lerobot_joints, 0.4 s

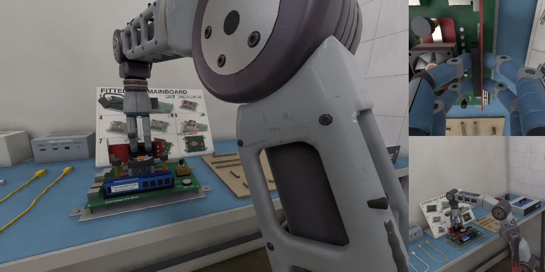R joints -21 16 69 0 95 21, 781 187 88, 1 0 -100, 100 0 1, 7, tips 19 -11 146, 18 12 146, -18 12 146, -18 -11 146. Torso joints 39. Base. Head -19 12. Camera 305 160 214, 92 -32 -22, -32 -95 0
{"j1.pos": -20.9, "j2.pos": 16.1, "j3.pos": 68.7, "j4.pos": -0.3, "j5.pos": 94.9, "j6.pos": 20.7, "grip.pos": 5, "thumb_x.pos": 18.6, "thumb_y.pos": -10.7, "thumb_z.pos": 145.5, "index_x.pos": 18.4, "index_y.pos": 11.8, "index_z.pos": 145.5, "middle_x.pos": -18.4, "middle_y.pos": 11.9, "middle_z.pos": 145.6, "ring_x.pos": -18.4, "ring_y.pos": -10.5, "ring_z.pos": 145.8, "t1.pos": 39.4, "forward.pos": 0.0, "left.pos": 0.0, "turn_left.pos": 0.0, "pan.pos": -18.9, "tilt.pos": 12.4}

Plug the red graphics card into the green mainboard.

{"j1.pos": -20.9, "j2.pos": 15.8, "j3.pos": 70.5, "j4.pos": -0.3, "j5.pos": 93.4, "j6.pos": 20.7, "grip.pos": 0, "thumb_x.pos": 18.6, "thumb_y.pos": 7.5, "thumb_z.pos": 135.8, "index_x.pos": 18.4, "index_y.pos": -17.1, "index_z.pos": 129.5, "middle_x.pos": -18.4, "middle_y.pos": -16.9, "middle_z.pos": 128.8, "ring_x.pos": -18.4, "ring_y.pos": 18.5, "ring_z.pos": 129.8, "t1.pos": 39.4, "forward.pos": 0.0, "left.pos": 0.1, "turn_left.pos": 0.0, "pan.pos": -18.9, "tilt.pos": 12.5}
